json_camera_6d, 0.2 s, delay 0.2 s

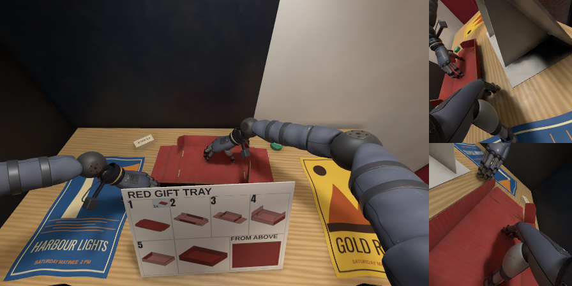R 24 76 766, -1 65 76, -100 -6 4, 96, tips 15 -12 123, 22 106 124, 4 110 125, -13 107 122, -28 104 102. L -269 202 624, -17 67 73, -98 -1 -22, 96, tips 15 12 123, 21 -104 125, 4 -106 126, -13 -107 122, -28 -104 102. Base. Head 0 49. Camera 1441, 0 -66 -75
{"right": {"position": [0.024, 0.076, 0.766], "rotation": [-0.075, 0.756, -0.650, -0.997, -0.063, 0.041], "gripper": 0.096, "thumb": [0.015, -0.012, 0.123], "index": [0.022, 0.106, 0.124], "middle": [0.004, 0.110, 0.125], "ring": [-0.013, 0.107, 0.122], "little": [-0.028, 0.104, 0.102]}, "left": {"position": [-0.269, 0.202, 0.624], "rotation": [0.136, 0.747, -0.651, -0.976, -0.010, -0.216], "gripper": 0.096, "thumb": [0.015, 0.012, 0.123], "index": [0.021, -0.104, 0.125], "middle": [0.004, -0.106, 0.126], "ring": [-0.013, -0.107, 0.122], "little": [-0.028, -0.104, 0.102]}, "base": [0.000, 0.000, 0.000], "head": [-0.001, 0.852]}

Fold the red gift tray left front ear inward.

{"right": {"position": [0.027, 0.083, 0.772], "rotation": [-0.072, 0.749, -0.658, -0.997, -0.038, 0.065], "gripper": 0.096, "thumb": [0.016, -0.012, 0.123], "index": [0.022, 0.106, 0.124], "middle": [0.004, 0.102, 0.128], "ring": [-0.013, 0.107, 0.122], "little": [-0.028, 0.104, 0.102]}, "left": {"position": [-0.268, 0.192, 0.635], "rotation": [0.136, 0.745, -0.653, -0.976, -0.011, -0.216], "gripper": 0.096, "thumb": [0.015, 0.012, 0.123], "index": [0.022, -0.106, 0.124], "middle": [0.004, -0.106, 0.125], "ring": [-0.013, -0.107, 0.122], "little": [-0.028, -0.104, 0.102]}, "base": [0.000, 0.000, 0.000], "head": [-0.001, 0.855]}
